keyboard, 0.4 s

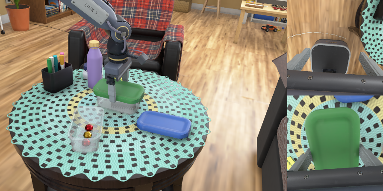R -51 450 804, 4 99 11, -33 12 -94, 97. L -551 242 871, 0 100 0, 94 0 -35, 110. Camera 522, 4 50 86, 100 -7 0

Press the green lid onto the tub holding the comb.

R> d1 f6 w2 k5 j2 x11
